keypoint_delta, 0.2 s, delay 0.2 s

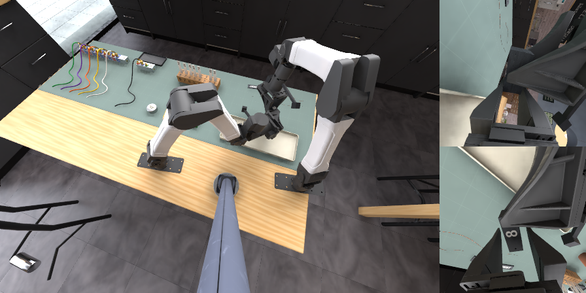R 241 549 440, -15 99 -7, -86 -16 -48, 50. L 254 548 414, 86 19 47, 17 -98 7, 30. Camera 622, 0 91 41, 100 0 0

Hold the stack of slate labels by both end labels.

R498496507500500500499499500 L500501500499506500500497500
